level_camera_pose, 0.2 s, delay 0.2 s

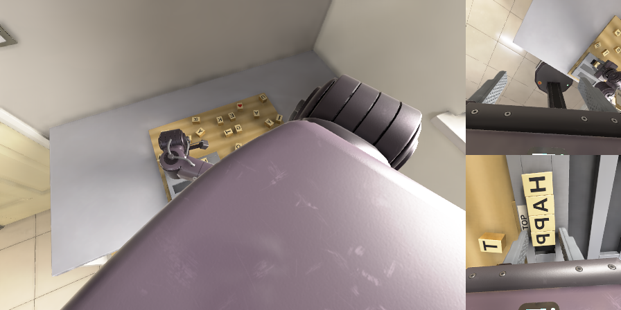R -175 719 297, 0 100 0, 39 0 -92, 46. L -499 217 103, 0 100 0, 64 0 77, 110. Base. Head -50 64. Camera 759, 0 90 44, 100 0 0
R456680324500600500539500408046 L375554276500600500564500577110 B500500500 E500500

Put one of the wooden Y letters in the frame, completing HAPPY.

R456678324500600500539500408047 E501500
